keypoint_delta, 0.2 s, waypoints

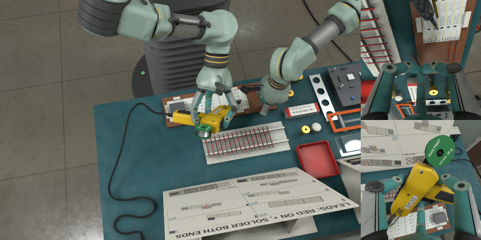R 67 777 323, -6 72 -69, -90 26 36, 63, tips 0 -42 146, 33 19 146, -34 20 146. L 261 912 431, 0 100 -1, -57 1 82, 1, tips 0 9 132, 7 -4 132, -7 -4 132. Base. Camera 951, -2 92 38, 100 2 0

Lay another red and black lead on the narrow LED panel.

R499499499488505507515498497t501529491i471471483m515489495 L483518548509499500492499503t500497498i497502497m504502497 B500499500
